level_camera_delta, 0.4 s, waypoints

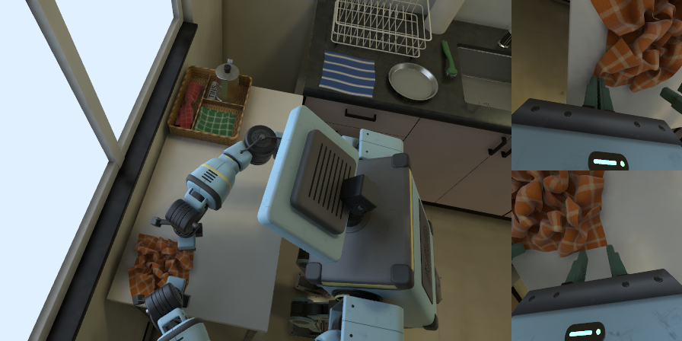R -124 1134 385, 0 100 0, -10 0 100, 36. L -144 1162 225, 5 96 26, 19 -26 95, 2. Base. Camera 1183, 6 87 50, 100 -7 0

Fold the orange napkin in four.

R499527498500502501500 L500500500500500500498 B500500500
